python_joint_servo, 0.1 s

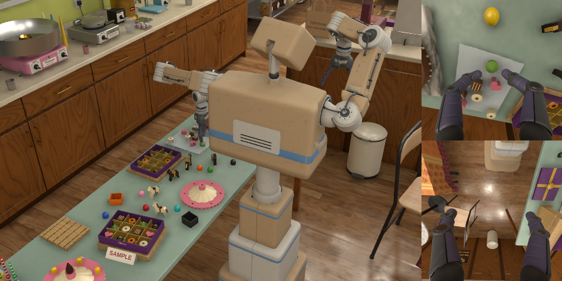R joints 138 7 -113 82 -84 49 68, 385 -139 426, 0 0 -100, 0 100 0, 126, tips 0 -74 146, 0 74 147. L joints 63 80 -91 109 -64 -13 136, 247 479 60, 0 0 -100, -94 -35 0, 36, tips 0 27 146, 0 -26 146. Torso joints 630. Base. Camera -1415 -617 1298, 71 45 -54, 52 -85 -3
right.servo_j([2.405, 0.125, -1.964, 1.428, -1.467, 0.847, 1.179])
right.gripper.move(0.126)
right.move_thumb(0.000, -0.074, 0.146)
right.move_index(0.000, 0.074, 0.147)
left.servo_j([1.092, 1.404, -1.596, 1.906, -1.115, -0.233, 2.376])
left.gripper.move(0.036)
left.move_thumb(0.000, 0.027, 0.146)
left.move_index(0.000, -0.026, 0.146)
torso.move(0.630)
base.move(0.000, 0.000, 0.000)

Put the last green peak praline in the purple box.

left.servo_j([1.068, 1.391, -1.607, 1.879, -1.079, -0.239, 2.357])
left.move_index(0.000, -0.027, 0.147)
